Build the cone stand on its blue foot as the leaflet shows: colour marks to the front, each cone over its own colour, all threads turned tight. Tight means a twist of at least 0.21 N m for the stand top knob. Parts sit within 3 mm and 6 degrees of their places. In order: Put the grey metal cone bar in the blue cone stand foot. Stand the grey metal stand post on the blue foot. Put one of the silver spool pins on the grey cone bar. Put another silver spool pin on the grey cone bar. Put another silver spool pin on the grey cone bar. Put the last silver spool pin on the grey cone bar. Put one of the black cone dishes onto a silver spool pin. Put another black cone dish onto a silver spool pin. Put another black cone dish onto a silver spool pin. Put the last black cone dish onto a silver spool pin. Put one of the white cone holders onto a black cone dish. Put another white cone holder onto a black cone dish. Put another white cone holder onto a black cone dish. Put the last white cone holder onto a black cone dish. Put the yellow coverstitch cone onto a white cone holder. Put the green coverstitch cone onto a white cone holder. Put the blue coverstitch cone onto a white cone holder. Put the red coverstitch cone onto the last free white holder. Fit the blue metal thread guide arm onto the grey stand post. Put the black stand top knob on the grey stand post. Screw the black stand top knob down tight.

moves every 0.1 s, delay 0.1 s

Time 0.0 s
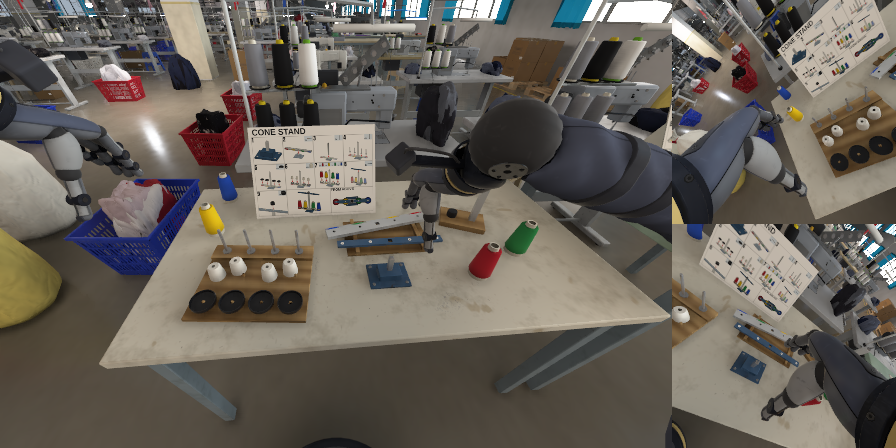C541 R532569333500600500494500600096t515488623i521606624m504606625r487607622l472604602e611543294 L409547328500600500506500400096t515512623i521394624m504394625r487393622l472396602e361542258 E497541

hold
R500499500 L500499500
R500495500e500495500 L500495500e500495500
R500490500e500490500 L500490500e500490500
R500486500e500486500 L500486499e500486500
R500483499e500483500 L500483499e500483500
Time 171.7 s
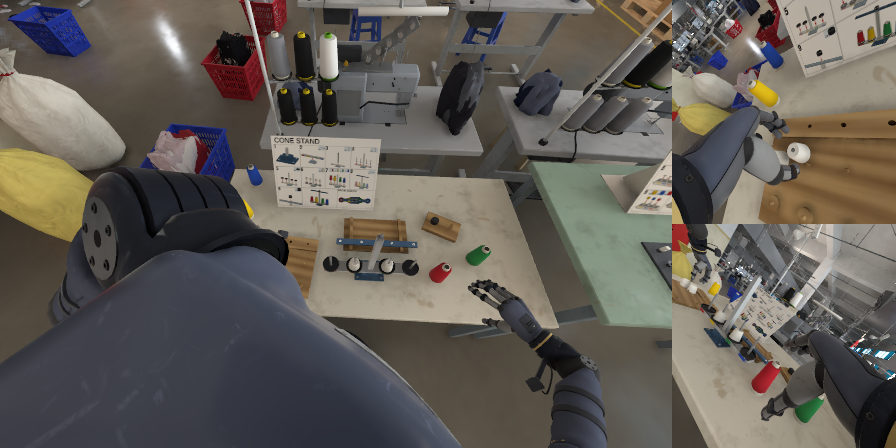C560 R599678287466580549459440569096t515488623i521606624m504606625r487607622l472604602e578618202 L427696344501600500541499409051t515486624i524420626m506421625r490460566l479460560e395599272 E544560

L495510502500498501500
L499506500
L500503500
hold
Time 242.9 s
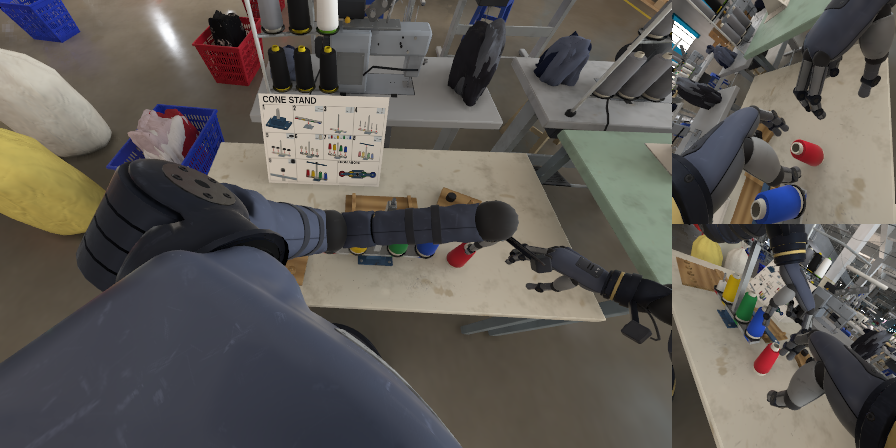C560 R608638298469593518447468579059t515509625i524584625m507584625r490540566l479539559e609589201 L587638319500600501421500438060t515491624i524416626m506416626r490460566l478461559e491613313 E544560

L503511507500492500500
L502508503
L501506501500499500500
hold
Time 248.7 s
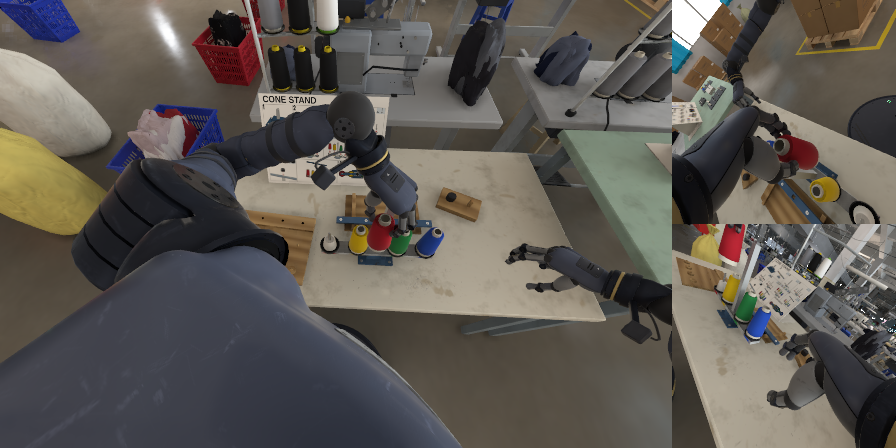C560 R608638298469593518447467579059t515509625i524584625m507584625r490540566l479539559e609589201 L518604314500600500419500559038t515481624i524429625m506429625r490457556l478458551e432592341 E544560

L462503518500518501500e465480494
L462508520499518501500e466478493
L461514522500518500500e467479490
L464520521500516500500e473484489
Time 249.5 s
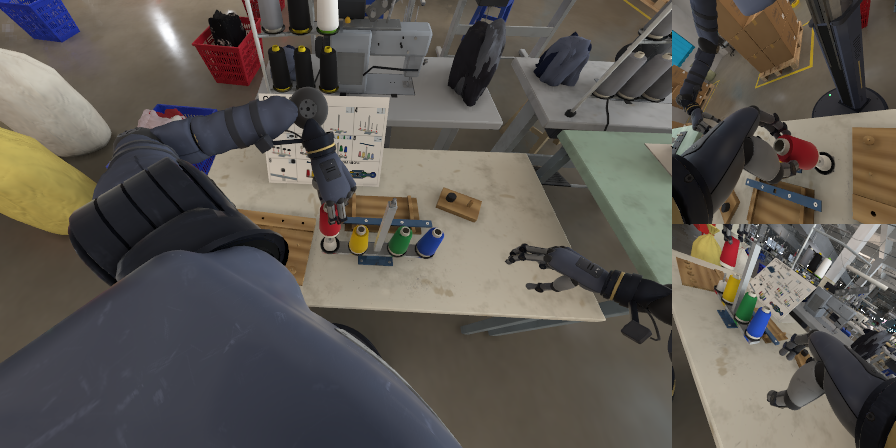C560 R608638298469593518447468579059t515509625i524584625m507584625r490540566l479539559e609589201 L491617329500600499455501589038t515481624i524429625m506429625r490457556l478458551e408578335 E544560

R500500500 L499509501501502500500
L500504499
L500501499
hold
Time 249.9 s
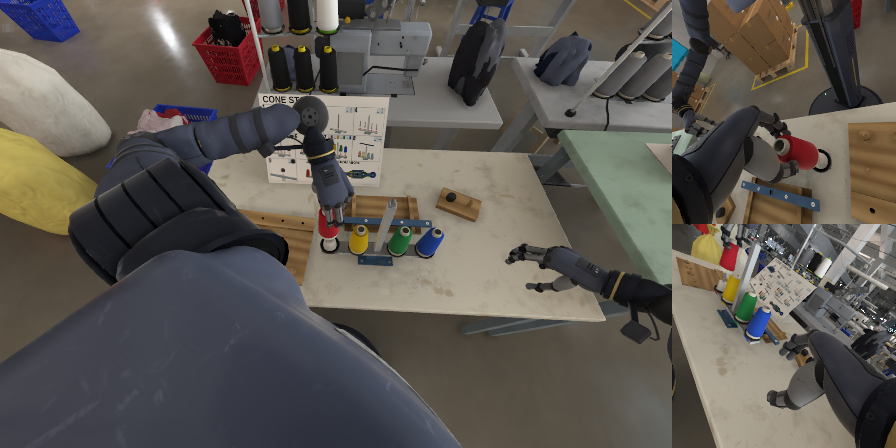C560 R608638298469593518447468579059t515509625i524584625m507584625r490540566l479539559e609589201 L490621330500600500457500590038t515481624i524429625m506429625r490457556l478458551e408579334 E544560

L500500500
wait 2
L501503500500500501500
L502506499501500502500
L501507499
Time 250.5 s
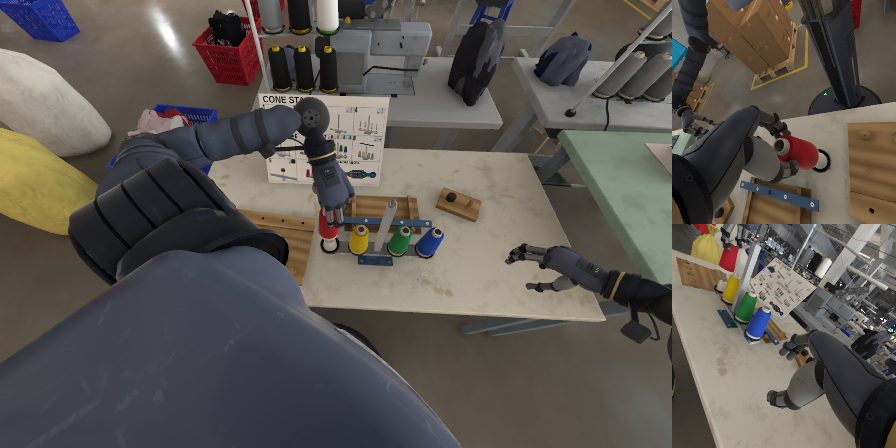C560 R608638298469593518447468579059t515509625i524584625m507584625r490540566l479539559e609589201 L490622330499600500457499590038t515481624i524429625m506429625r490457556l478458551e409580334 E544560

L500508500
L500511500
L500514500
L500519500
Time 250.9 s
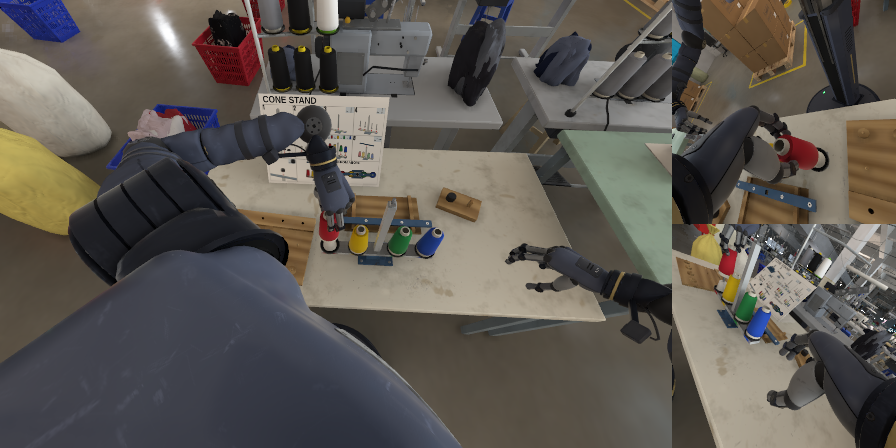C560 R608638298469593518447468579059t515509625i524584625m507584625r490540566l479539559e609589201 L491627330498600501457498590038t515481624i524429625m506429625r490457556l478458551e409582334 E544560

L500524499
L500525499
L500523500
L500518500
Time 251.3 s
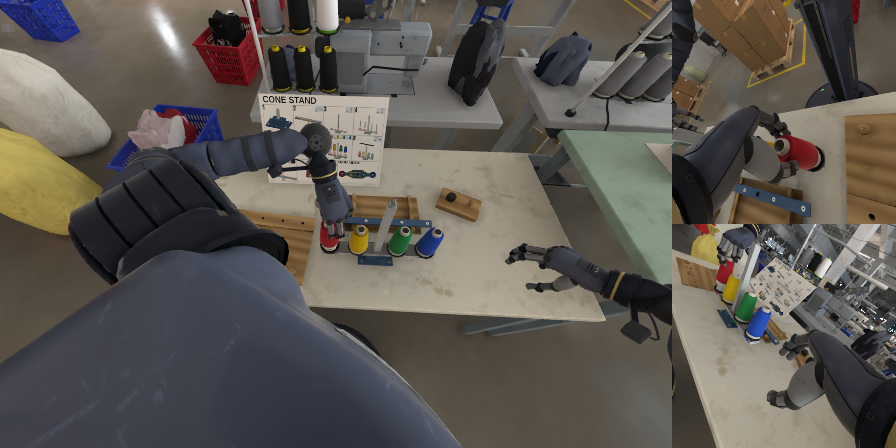C560 R608638298469593518447468579059t515509625i524584625m507584625r490540566l479539559e609589201 L490637329498600501457498590038t515481624i524429625m506429625r490457556l478458551e410585331 E544560

L500512499
L500508500
L500505500
L500502500
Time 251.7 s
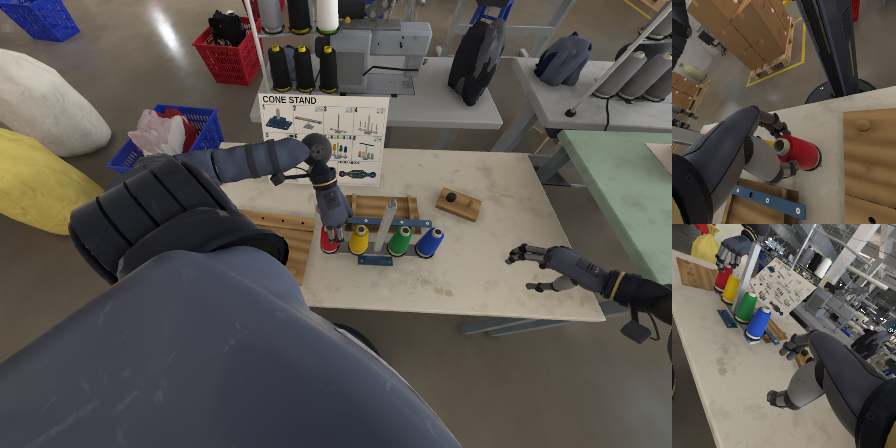C560 R608638298469593518447468579059t515509625i524584625m507584625r490540566l479539559e609589201 L491642330498600501457498590038t515481624i524429625m506429625r490457556l478458551e410588330 E544560

hold
hold
R496494505502500501500 Lt501492499i500504499m500503499
R492487510504500501500 Lt500501500i500501500m500501500
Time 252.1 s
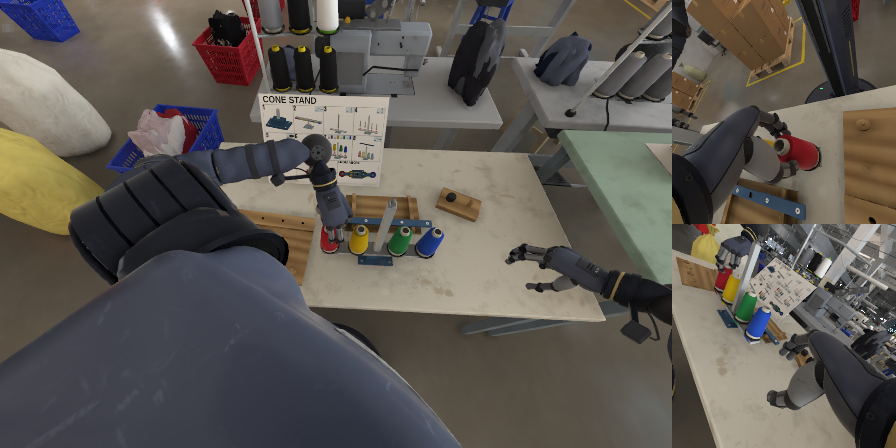C560 R608638299469593518447467579059t515509625i524584625m507584625r490540566l479539559e609589201 L491643330498600501457498590038t515481624i524429625m506429625r490457556l478458551e410588330 E544560

R487482516508499502500 Lt500502500i500498500m500498500
R484479520511499503500 L500498500t500502500i500497500m500497500
R483484522511499503500 L500490500t500503500i500496500m500496500
R484490521510500503500 L500481501t500507500i500491500m500491500r500501502l500501501
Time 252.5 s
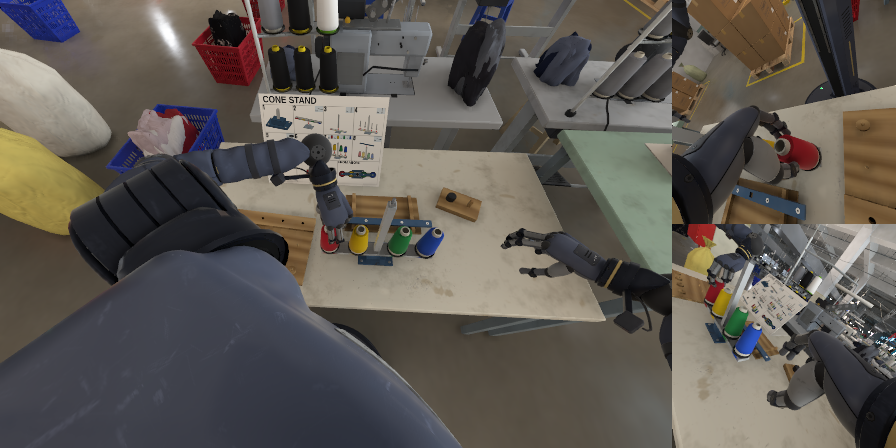C560 R602630307465589530448456573059t515509625i524584625m507584625r490540566l479539559e608590203 L491642330498600501457498590043t515484624i524426626m506427625r490457556l478458551e410588330 E544560

R488499516508500502500 L502478502500501500500t500507500i500490500m500490500r500503503l500500503
R491505511505500501500 L506479505500503499500m500492500r500501505l500501503
R496506506 L515480513500506498500t500502500r500501503l501502506
R499505502 L524484521501510497500r500500502
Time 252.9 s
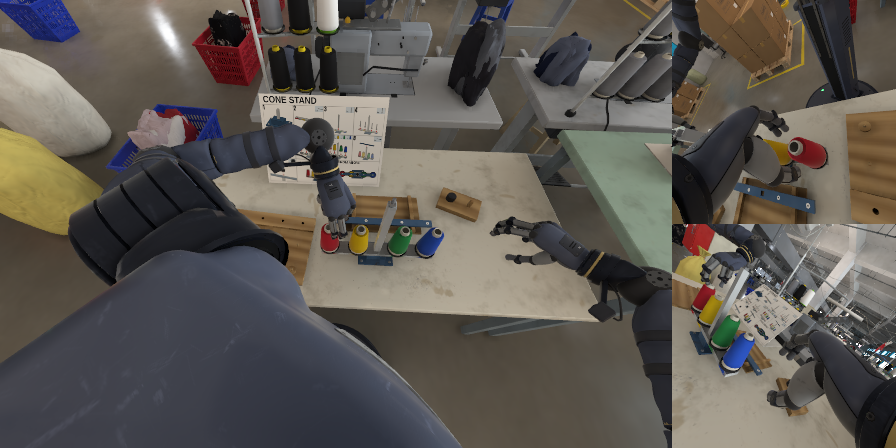C560 R597630314463585538449447568059t515509625i524584625m507584625r490540566l479539559e605595207 L493632332499600501460499592059t515491624i524416626m506417625r490459560l478459554e411586333 E544560

L532492528501513495500r500499504
L536501532501514495500r500500504l500500502
L538511530501515495500l500500502
L538519527501515495500e548509512
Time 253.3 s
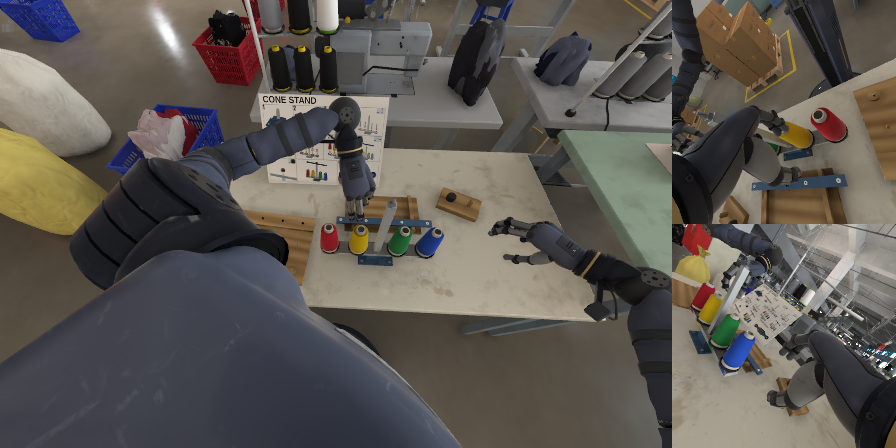C560 R597631314463585538449447568059t515509625i524584625m507584625r490540566l479539559e604595207 L507630344507600502479500598060t515491624i524416626m506416625r490459564l478461559e428592339 E544560

Re502498499 L537525523501513495500r500501501e544503511
L536530518501511495500r500501501e543503506
L535535512501509496500
L532537508501507497500r500500501
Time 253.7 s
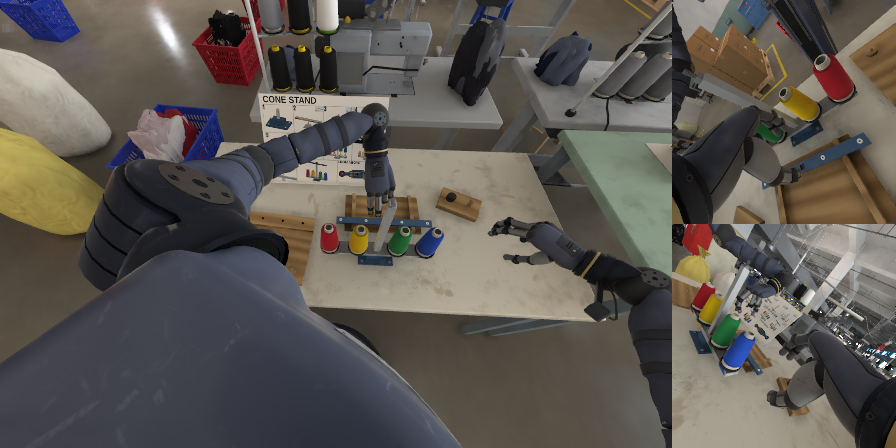C560 R597631314463585538449447568059t515509625i524584625m507584625r490540566l479539559e605595207 L524642353514599500498501600060t515491624i524416626m506416625r490460565l478461560e449595343 E544560

L526536503501505498500
L519533500501503498500
L510527499
L504520499500501499500
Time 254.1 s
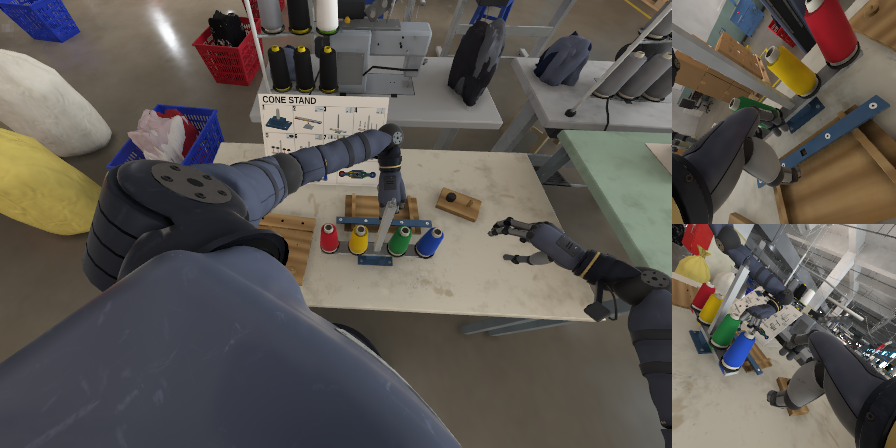C560 R597631314463585538449447568059t515509625i524584625m507584625r490540566l479539559e604595207 L534657354516599499505500600060t515491624i524416626m506416625r490460566l478461560e465598341 E544560

L501513499
L501507499
hold
L500501500
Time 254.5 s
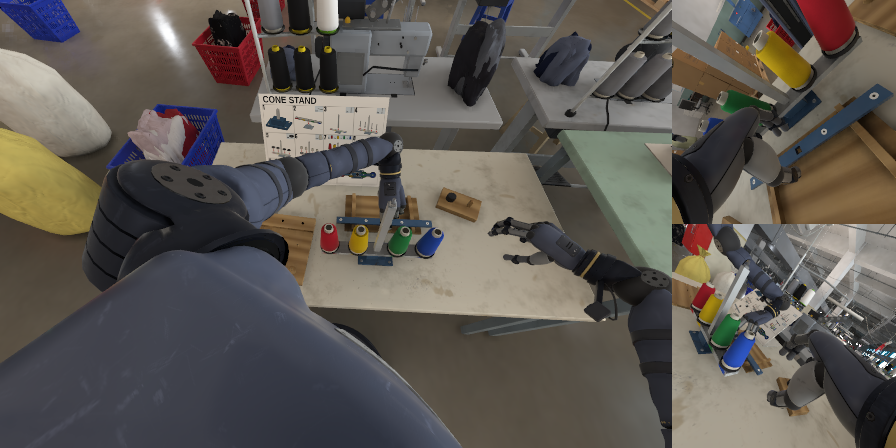C560 R597631314463585538449447568059t515509625i524584625m507584625r490540566l479539559e605595207 L535662354517599498506501600060t515491624i524416626m506416625r490460566l478461560e468599339 E544560

hold
hold
hold
L500508500t500495500i500505500m500505500
L500515499
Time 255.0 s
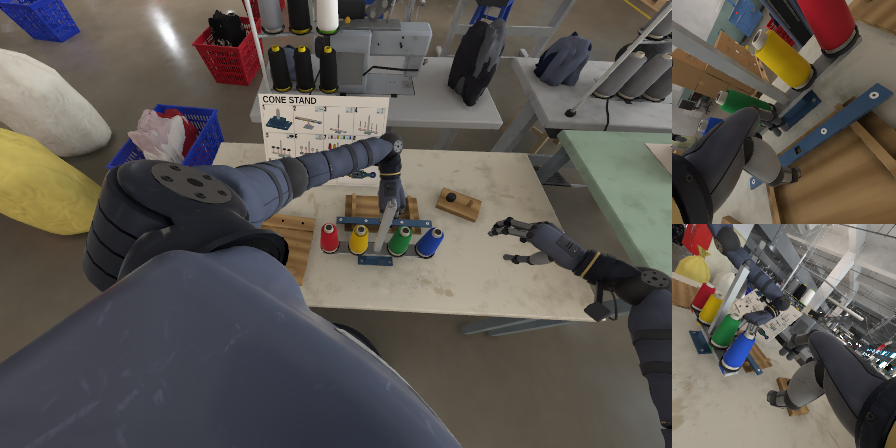C560 R597631314463585538449447568059t515509625i524584625m507584625r490540566l479539559e605595207 L535663354517599499506500600060t515491624i524416626m506416625r490460566l478461560e468600339 E544560

L500517499t500495500i500505500m500505500
L500514500t500496500i500504500m500504500
L499510500t500501500i500501500m500501500
L499506500t500496500i499503500m500503500r500500499l501500499
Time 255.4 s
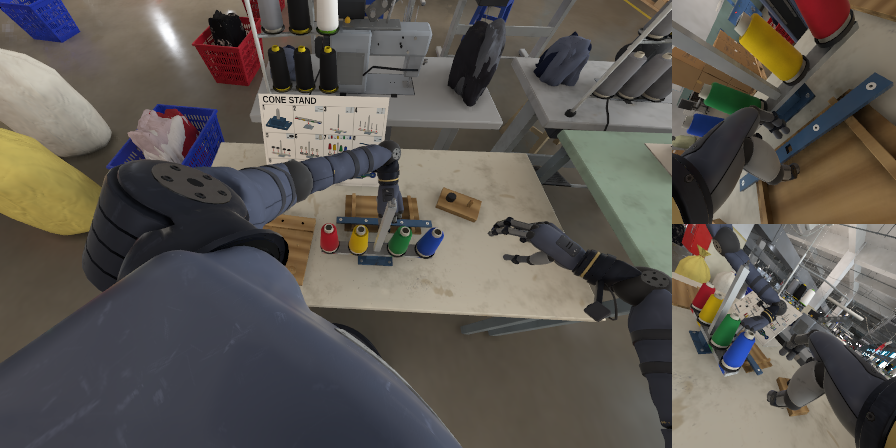C560 R597631314463585538449447568059t515509625i524584625m507584625r490540566l479539559e604595207 L535670354517599498506501600048t515485624i524422626m506422625r490460566l478461560e470601338 E544560

Lt500497500i500501500m500501500r499500500l501500500
Lt500495500i500503500m500503500r500500499
Lt500499500i500501500m500500499r500500501
Li500500499m500499500
Lt500496500i500505500m500504500
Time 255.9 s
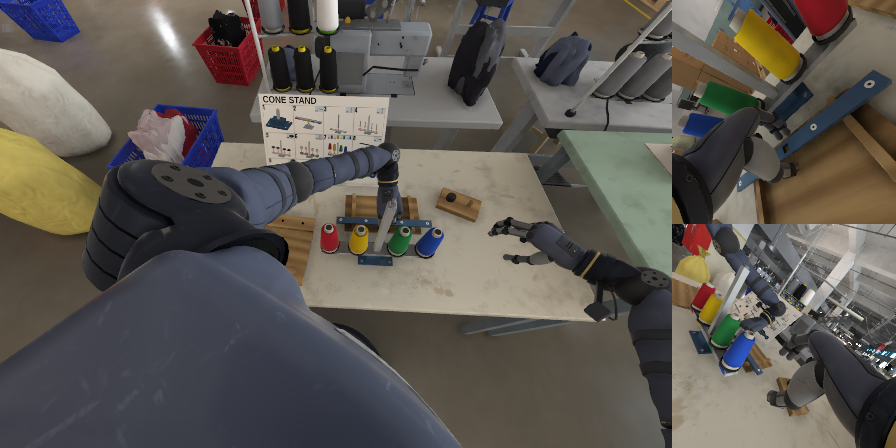C560 R597631314463585538449447568059t515509625i524584625m507584625r490540566l479539559e605595207 L535671354517599499506500600043t515482624i524425626m506424625r490460566l479461560e471601337 E544560

Lt500495500
hold
Lt500495500i500505500m500505500
Lt500496500i500506500m500505500
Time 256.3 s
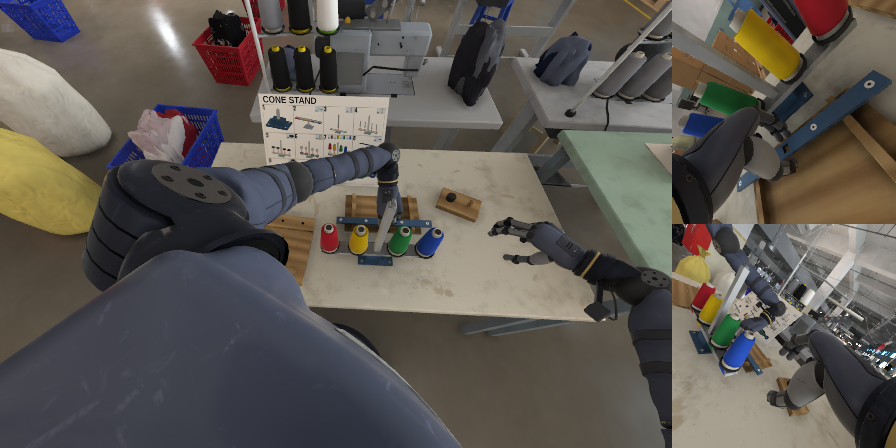C560 R597631314463585538449447568059t515509625i524584625m507584625r490540566l479539559e605595207 L535671354517599499506500600034t515478625i524429626m506428625r490460566l479461560e471601337 E544560

Lt500496500i500506500m500505500
Lt500495500i500506500m500505500
Lt500495500i500506500m500505500
Lt500495500i500501500m500505500
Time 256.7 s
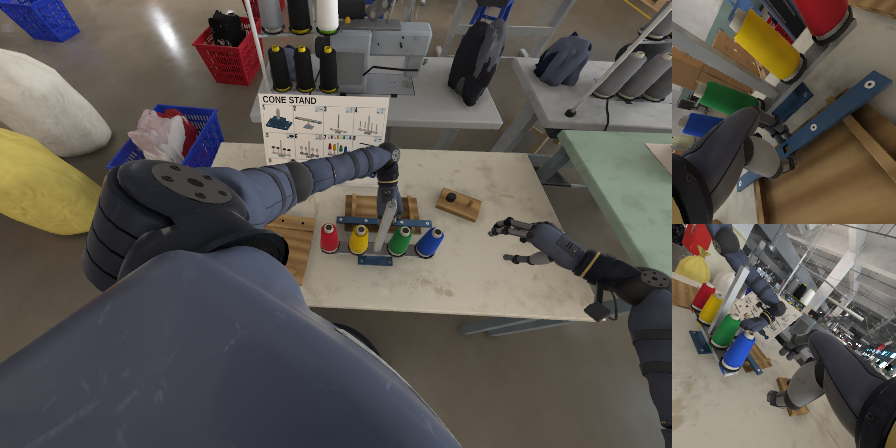C560 R597631314463585538449447568059t515509625i524584625m507584625r490540566l479539559e605595207 L535671354517599499506500600023t515473625i524436626m506435625r490460566l479461560e471601337 E544560

Lt499500500m500502500
Lt500494498i499505498m500502499r500500499l500500499
Lt501488497i499508498m500504498r500500497l500500498
L500499500t501484495i499510497m500506497l501500497
L501496500r500500497
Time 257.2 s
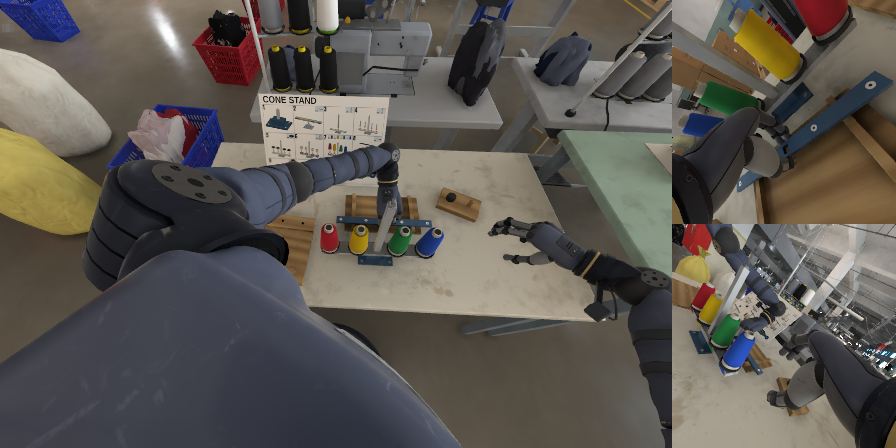C560 R597631314463585538449447568059t515509625i524584625m507584625r490540566l479539559e604595207 L535671354517599499506500600020t515472625i524437626m507437625r490460565l479461558e471601337 E544560

L500492500t501484496m499507498r500500497l501500497
L500492500t502485496r500500497
L500495500m499507497r500500497l500500498
L500497500r500500497l500500498
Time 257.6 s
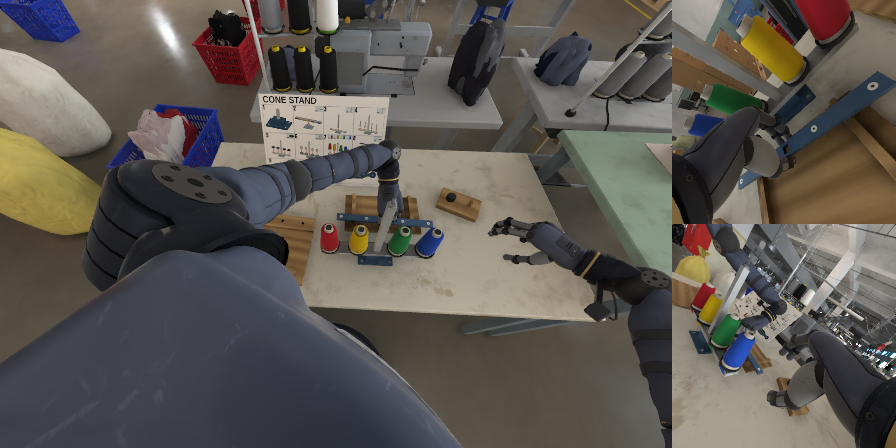C560 R597631314463585538449447568059t515509625i524584625m507584625r490540566l479539559e605595207 L535668354517599499506500600019t515471624i525438625m506437626r490460561l479461555e470601338 E544560

hold
Lr500499497l500499498
hold
L500498499
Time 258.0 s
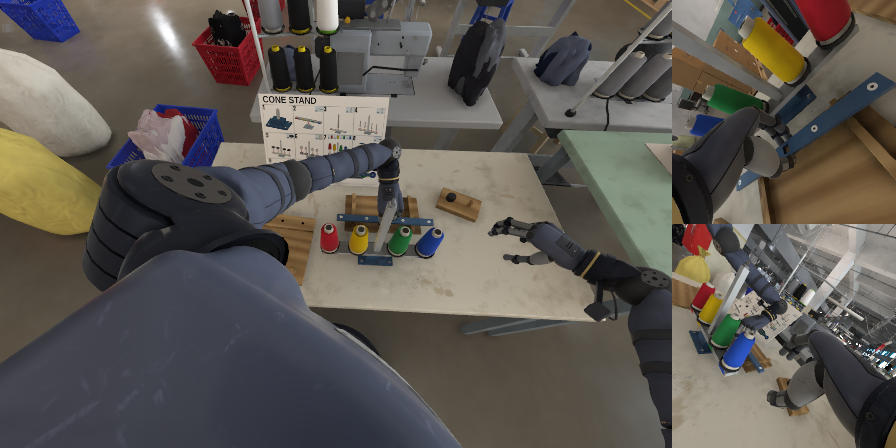C560 R597631314463585538449447568059t515509625i524584625m507584625r490540566l479539559e605595207 L535668354517599499506500600019t515471624i525438625m506437625r490460558l479460553e470601338 E544560

R500495500e500495500 L500494499r499499499l500499499e498495501
R500486500e500487500 L499486500e499486501
R500479499501500500500e500480499 L500479500e499480501
R499476499e501478499 L500475500i498509498r500499499l500499499e499479501
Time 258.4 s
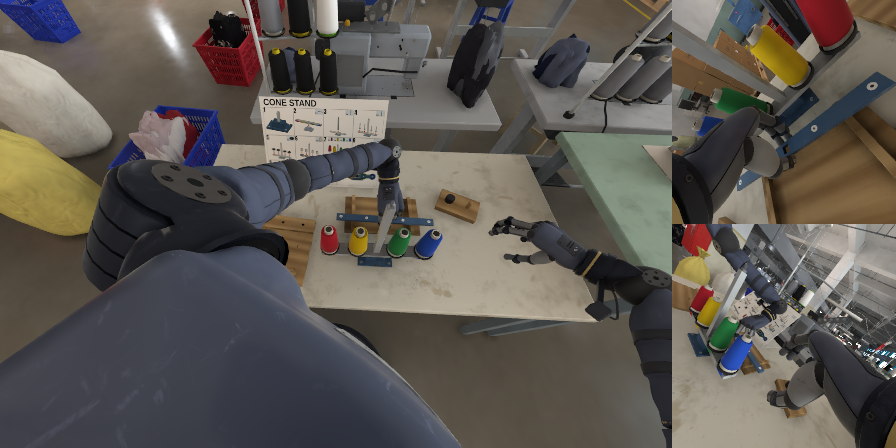C560 R597630314463585538449447568059t515509625i524584625m507584625r490540566l479539559e604596207 L535667354517599499506500600019t515471624i525438625m506437625r490459557l478459552e469601338 E544560

R499477499e501479500 L500476500e498480501
R500481500e500481501 L500481500e500481500
R500489500e498485502 L500489500e502484498
hold
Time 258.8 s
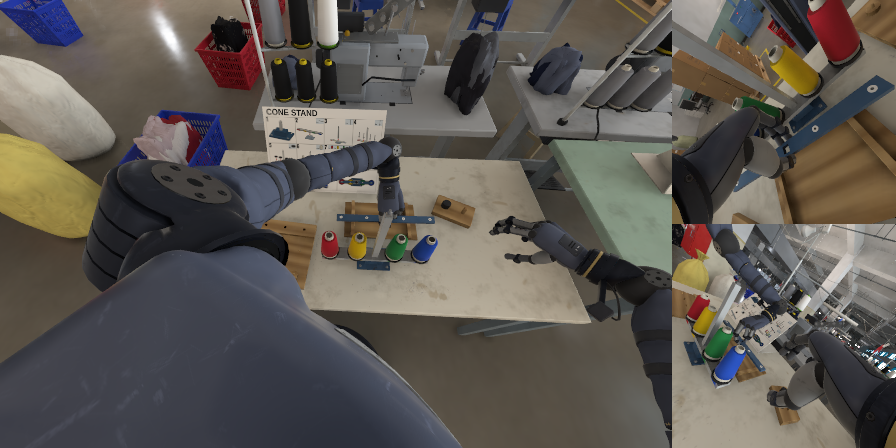C560 R597630314463585539449447568059t515509625i524584625m507584625r490540566l479539559e605595207 L535667354517599499506500600019t515471624i524438626m506437625r490458556l478458551e469601339 E544560

hold
hold
hold
hold
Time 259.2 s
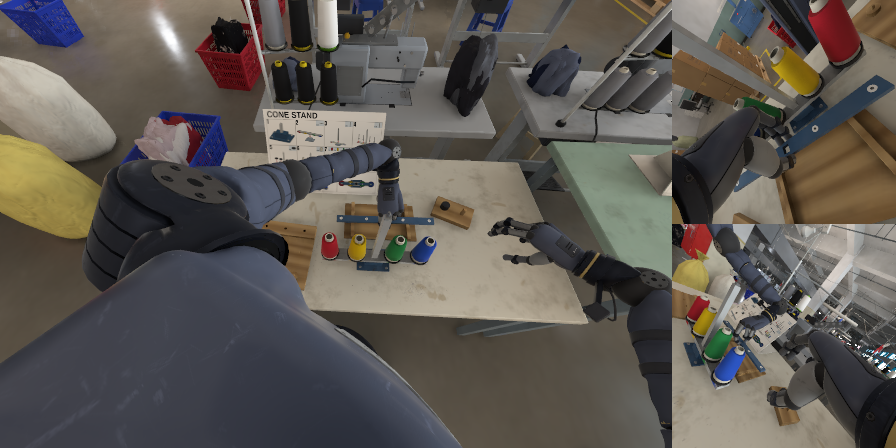C560 R597631314463585539449447568059t515509625i524584625m507584625r490540566l479539559e604595207 L535668354517599499506500600019t515471624i524438626m506437625r490458556l478458551e470600338 E544560

L497489499
L494477499
L486466498
L479459497
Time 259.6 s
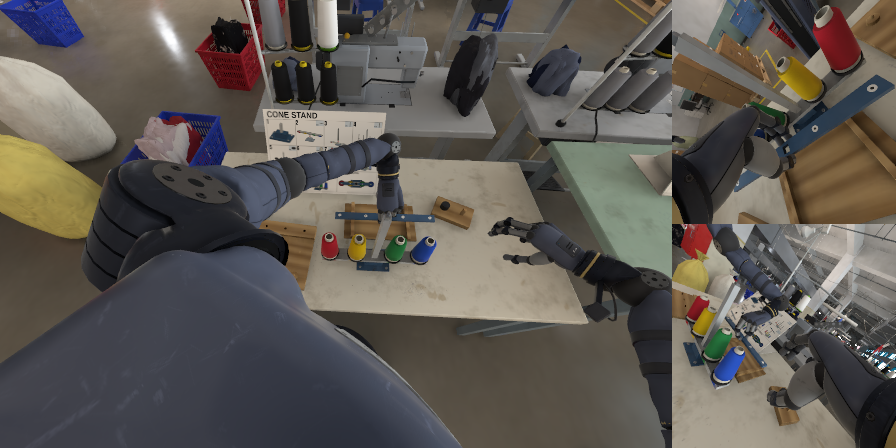C560 R597631314463584539449447568059t515509625i524584625m507584625r490540566l479539559e604595207 L533661354517599499506500600019t515471624i524438626m506437625r490458556l478458551e466600339 E544560

L476455495
L476452491
L479450488500500500500e468482511
L482450486e472477513
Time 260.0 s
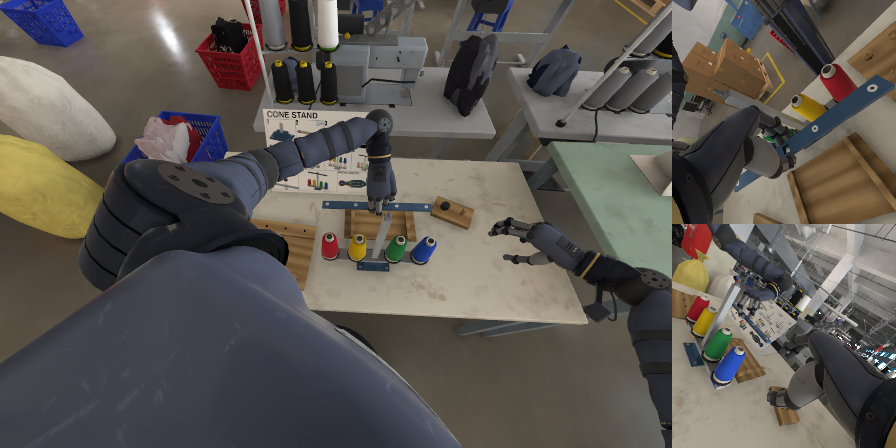C560 R597631314463584539449447568059t515509625i524584625m507584625r490540566l479539559e605595207 L523641351517598499506500600019t515471624i524438626m506437625r490458556l478458551e452597342 E544560

L487450483e479478511
L492451479e485476511
L498452474e493480510
L505456471e503489507
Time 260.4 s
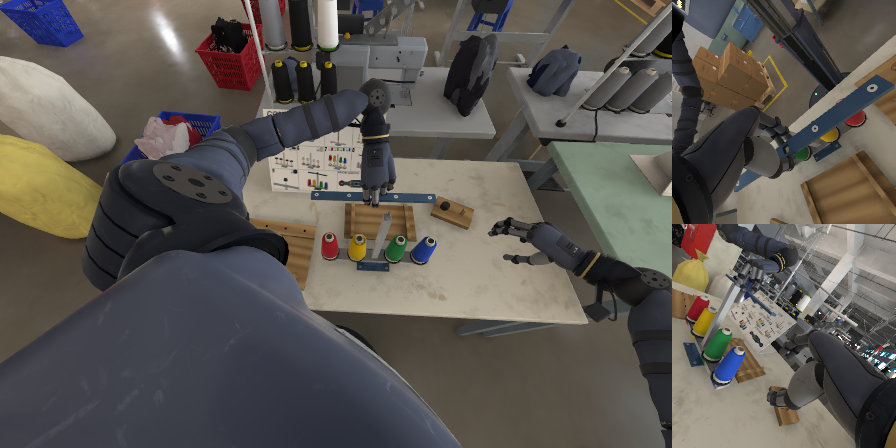C560 R597631314463585539449447568059t515509625i524584625m507584625r490540566l479539559e605595207 L518619343517598500506499600019t515471624i524438626m506437625r490458556l478458551e442586347 E544560

L513468469e514497505
L519482470
L518496478
L513505487
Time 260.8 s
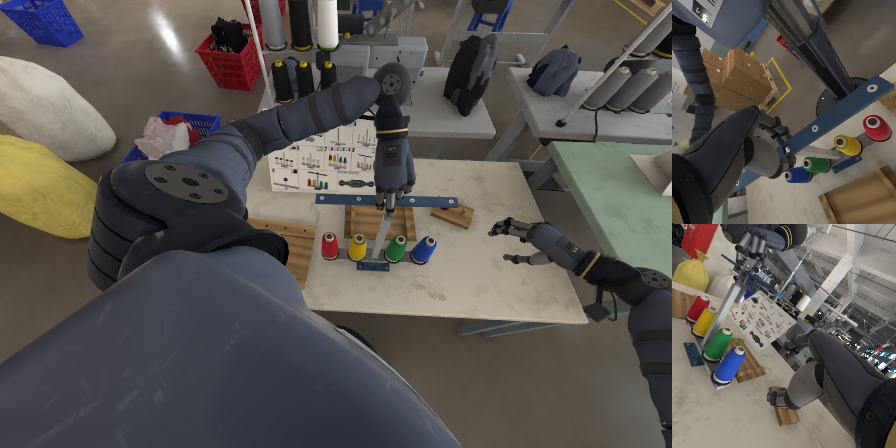C560 R597631314463584539449447568059t515509625i524584625m507584625r490540566l479539559e605595207 L524608330517599500506499600019t515471624i524438626m506437625r490458556l478458551e446584350 E544560

L506508494
L501507498
hold
hold
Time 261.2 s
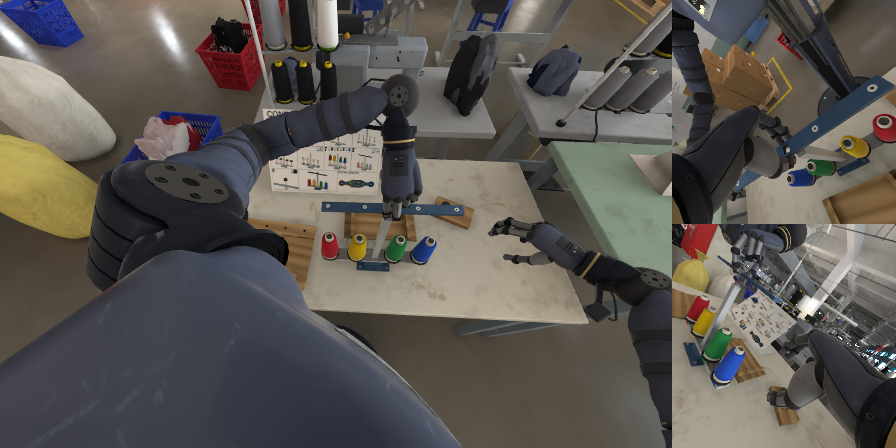C560 R597631314463585539449447568059t515509625i524584625m507584625r490540566l479539559e605595207 L526611327517599499506500600019t515471624i524438626m506437625r490458556l478458551e449586349 E544560

hold
hold
hold
L500501500500500501500
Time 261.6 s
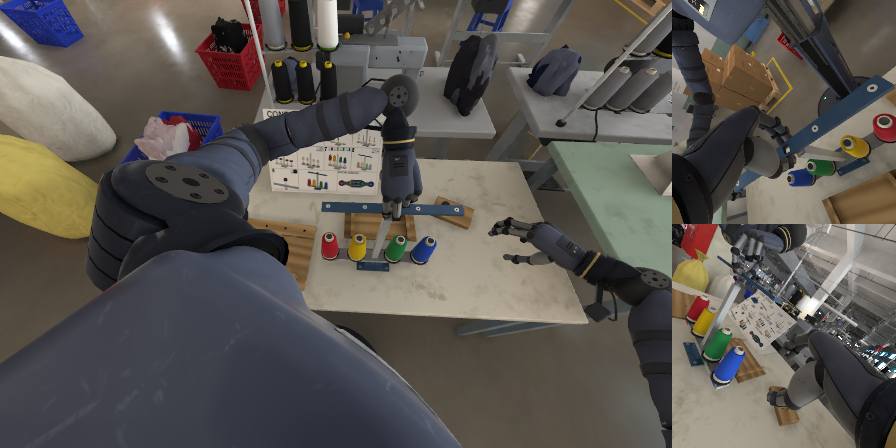C560 R597631314463585539449447568059t515509625i524584625m507584625r490540566l479539559e604595207 L526611327517599499506500600019t515471624i524438626m506437625r490458556l478458551e449586349 E544560

L500502500499500502500
L501503499499500503500i498510497m500505498r500499500
L501504499499500503500
L500506500
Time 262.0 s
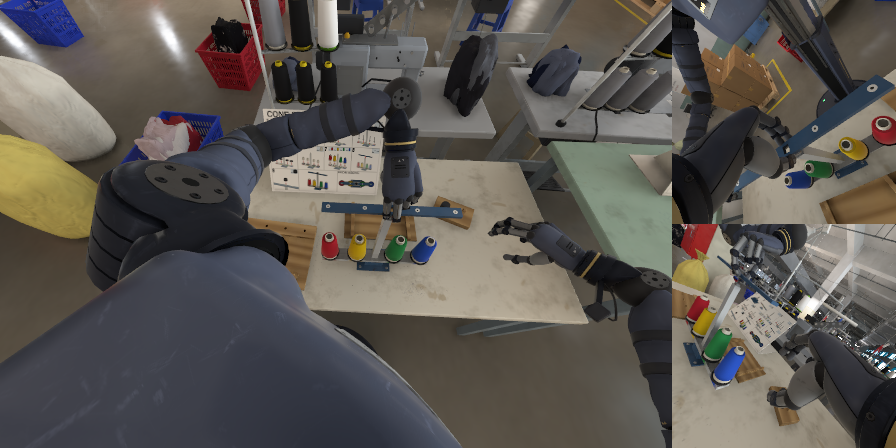C560 R597631314463585539449447568059t515509625i524584625m507584625r490540566l479539559e605595207 L526612327514599498506501600019t515471624i524438626m506437625r490458556l478458551e451587349 E544560

L499507500
L499507500
L500507500500498500500
L500507500500497500500
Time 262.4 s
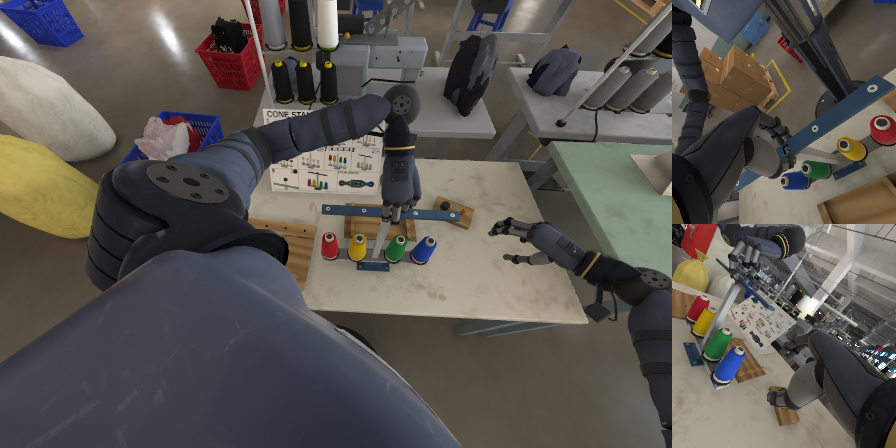C560 R597631314463585539449447568059t515509625i524584625m507584625r490540566l479539559e605595207 L526615327513599498505502600019t515471624i524438626m506437625r490457556l478458551e451588348 E544560

L499507500500497500500
L499505500500497500500
L499503500
hold
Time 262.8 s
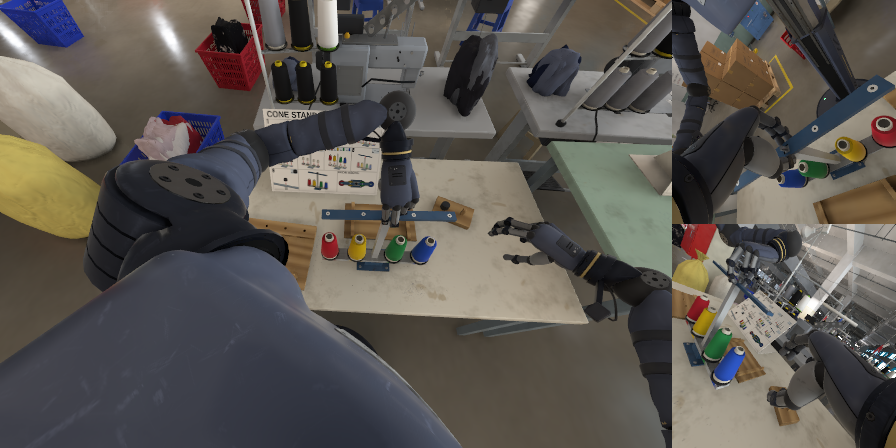C560 R597631314463585539449447568059t515509625i524584625m507584625r490540566l479539559e605595207 L526618327513599498501502600019t515471624i524438626m506437625r490457556l478458551e449589347 E544560

hold
L500500499
hold
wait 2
R501493501 L500500500t501492498i499505498m500503499
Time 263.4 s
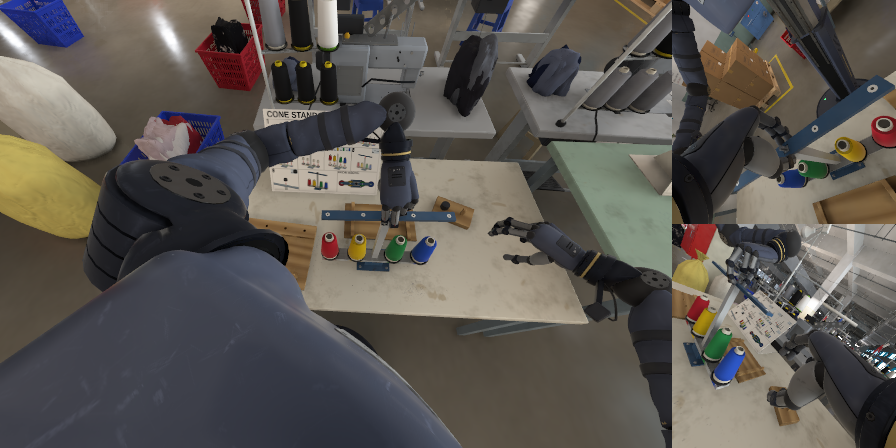C560 R597631314463585539449447568059t515509625i524584625m507584625r490540566l479539559e605595207 L526618327513599498501502600019t515471624i524438626m506437625r490457556l478458551e448589347 E544560

R502486502 Lt500501500i500501500m500501500
R503482502 L500499500t500502500i500498500m500498500
R502483501 L500498500t500502500i500497500m500497500
R499488499 L500492500t500503500i500496500m500496500
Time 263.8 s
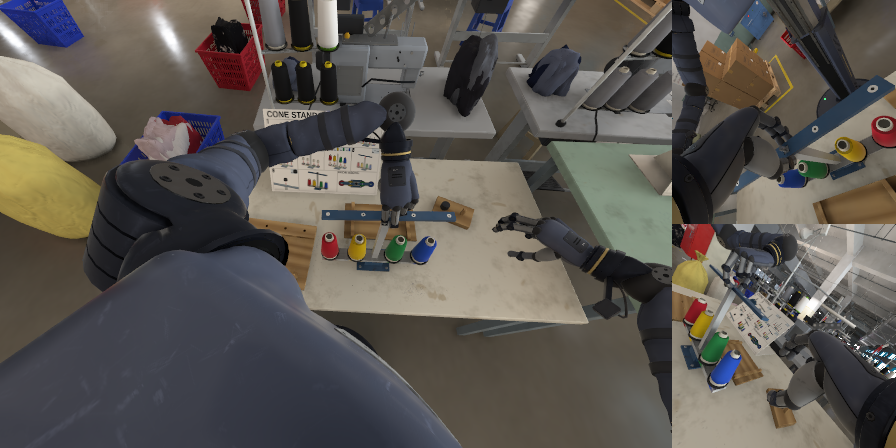C560 R598625314463585539449447568059t515509625i524584625m507584625r490540566l479539559e606592207 L526618327513599498501502600023t515474625i524436626m506436625r490457556l478458551e449589347 E544560

R497494498 L500484500t500507500i500490500m500492500r500501502l500501501
R497499498 L499476499t500509500i500488500m500490500r500502504l500500503
R499502499 L498472498t500507500i500491499r500501503l500501504
R500502499 L497475498r500501507l501503504
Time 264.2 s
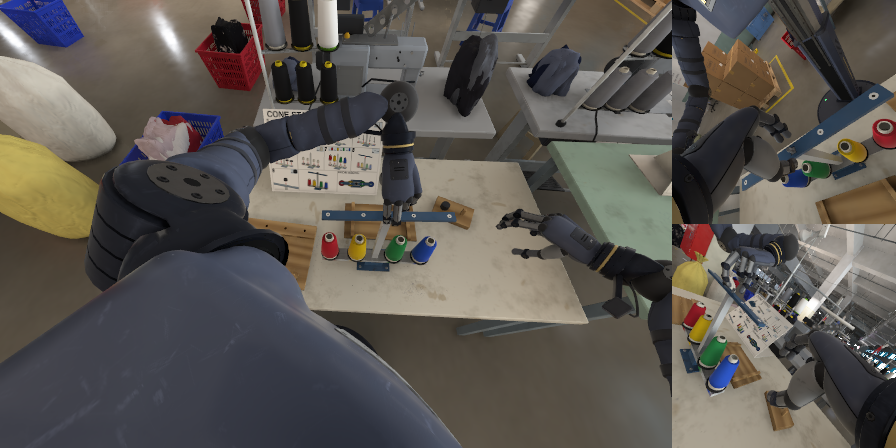C560 R597622314463585539449447568059t515509625i524584625m507584625r490540566l479539559e607592206 L526612327513599498501502600037t515479625i524427626m506428625r490458558l478459552e450587349 E544560

R500501500 L498480499t500501500r500501505l501502505
L501488501r500501505
L503494502
L503500502l500500502
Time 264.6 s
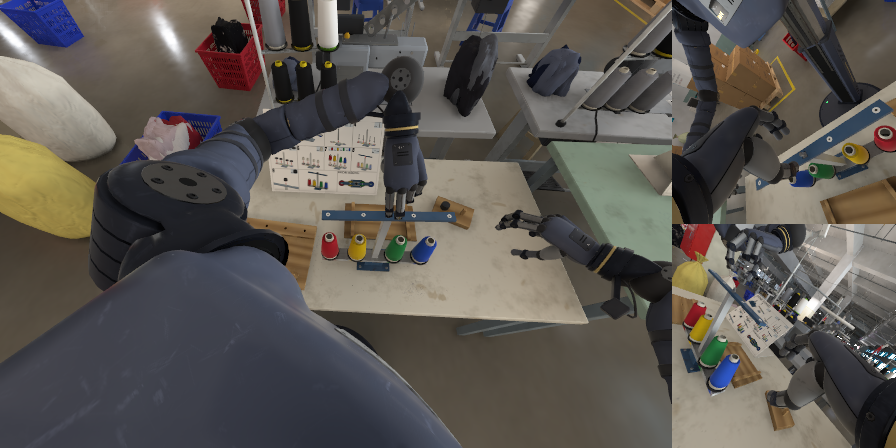C560 R597623314463584539449447568059t515509625i524584625m507584625r490540566l479539559e606592206 L525603327513599498501502600045t515483625i524423625m506424625r490460564l479461558e451584350 E544560

L501503501r500500501
hold
hold
hold
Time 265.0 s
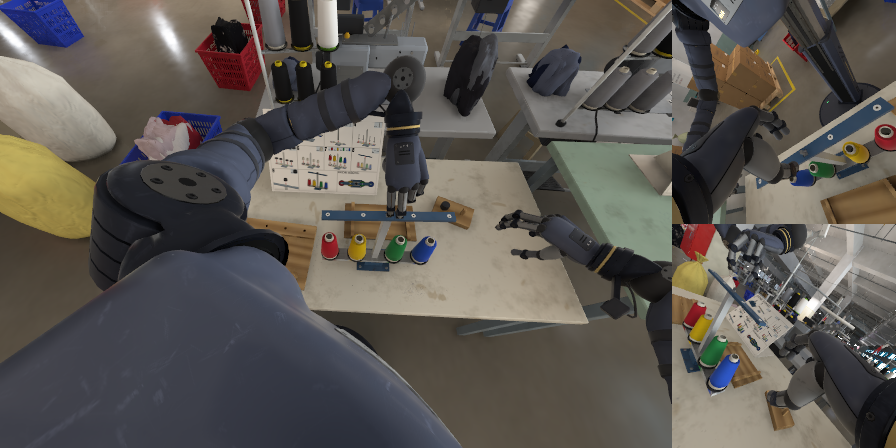C560 R597623314463585539449447568059t515509625i524584625m507584625r490540566l479539559e606592206 L526603327513599498501502600045t515483625i524423625m506424625r490460566l478461560e451584350 E544560

B500500504
B500500517
B500500534
R498500501 L498500501500499500500 B500500549
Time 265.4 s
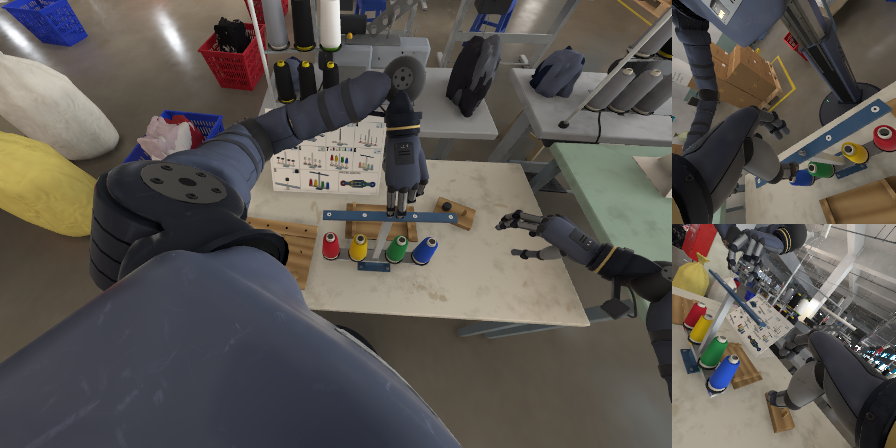C560 R597623314463584539449447568059t515509625i524584625m507584625r490540566l479539559e606592206 L526603328513599498501502600045t515483625i524423625m506424625r490460566l478461560e451584351 E544560

R497500502 B500500560
B500500565
L499500500 B500500565
R500499500 B500500559
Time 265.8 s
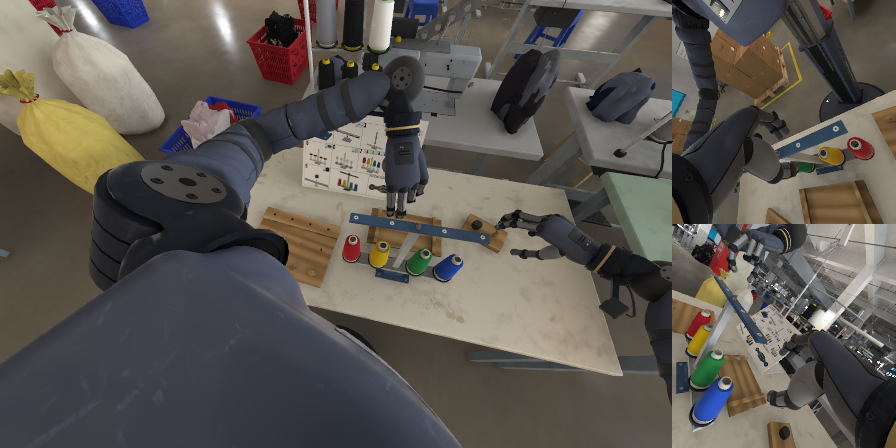C560 R597623314463584539449447568059t515509625i524584625m507584625r490540566l479539559e606592206 L526604327513599498500502600045t515483625i524423625m506424625r490460566l478461560e451584350 E544560

B500500549
R501500499 B499500534
L501500499 B499500517
R502500497 L502500498
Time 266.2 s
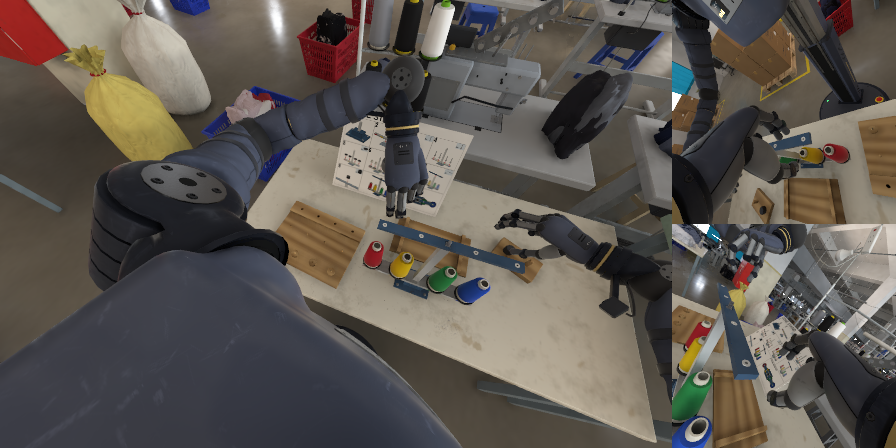C560 R597623314463585538449447568059t515509625i524584625m507584625r490540566l479539559e607592206 L526604327513599498500502600045t515483625i524423625m506424625r490460566l478461560e451584350 E544560

hold
R501500499
hold
hold
